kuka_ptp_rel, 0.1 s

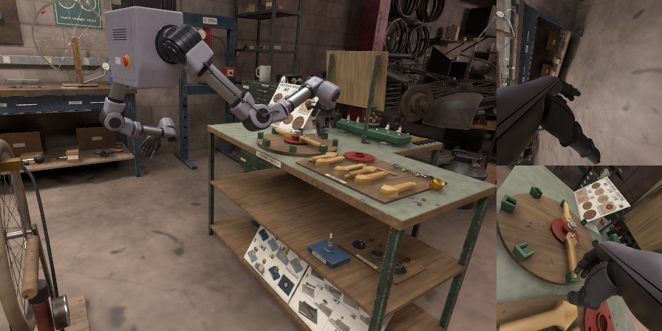R joints 36 24 79 45 -85 -49, 627 -389 912, 11 -9 -99, 69 72 1, 34, tips 15 22 125, 23 71 126, 5 72 125, -11 40 66, -27 38 60. L joints -20 12 95 -24 -95 69, 188 445 667, -52 1 -85, -22 -97 12, 96, tips 15 12 123, 26 -105 124, 5 -106 125, -16 -106 122, -40 -102 103. Torso joints 433. Base. Camera -527 -1186 1232, 63 70 -33, 75 -66 4

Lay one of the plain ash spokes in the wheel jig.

R: PTP_REL {A1 -1.42, A2 1.32, A3 1.38, A4 1.91, A5 0.62, A6 -3.49}
